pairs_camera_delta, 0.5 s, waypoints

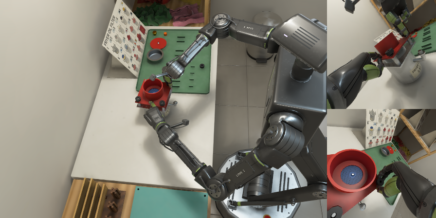R 27 -132 1509, 10 57 81, -29 -76 58, 20, tips 13 30 124, 24 64 125, 6 64 124, -10 40 63, -21 39 57. L -50 31 1466, -20 6 98, 46 89 4, 0, tips 33 -78 95, 29 -110 121, 5 -40 64, -10 -38 58, -22 -37 55. Base. Camera 2087, -9 -57 -82

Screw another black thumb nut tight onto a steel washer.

R: position x=-1 y=+0 z=+0 rotation rx=+0.9 ry=+3.7 rz=+5.3 grip=+6 thumb thumb_x=+1 thumb_y=-3 thumb_z=+0 index index_x=+0 index_y=+3 index_z=+0 middle middle_x=+0 middle_y=+4 middle_z=+0 ring ring_x=+0 ring_y=+0 ring_z=+1 little little_x=+0 little_y=+0 little_z=+1 | L: position x=+0 y=+3 z=+3 rotation rx=-0.8 ry=+0.3 rz=+0.0 thumb thumb_x=+0 thumb_y=+0 thumb_z=+0 index index_x=-1 index_y=+8 index_z=+2 middle middle_x=+0 middle_y=+0 middle_z=+0 ring ring_x=+0 ring_y=+0 ring_z=+0 little little_x=+0 little_y=+0 little_z=+0 | base forward=+0 left=+0 turn_left=+0.0
